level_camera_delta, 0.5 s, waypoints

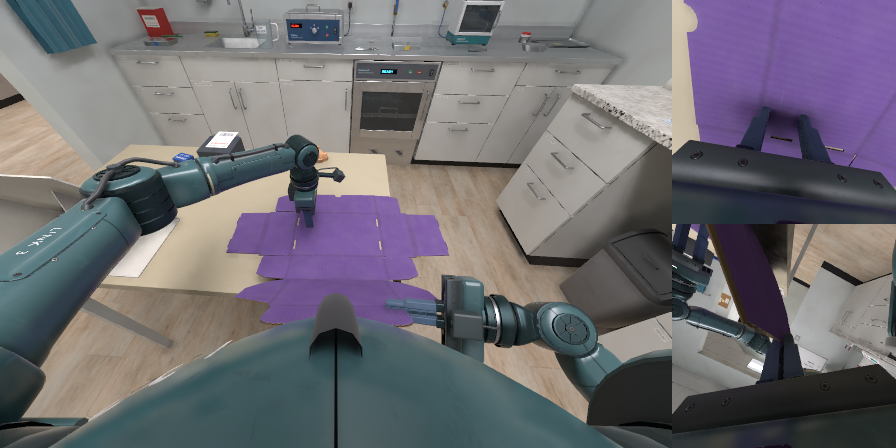R 92 362 140, -96 21 20, -2 63 -78, 3. L -74 479 448, 1 100 1, -1 1 -100, 38. Base. Head 0 49. Camera 1295, 0 75 66, 100 0 0

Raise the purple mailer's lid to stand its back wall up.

R500501500500500500512 L499512502500500500500 B500500500 E501500
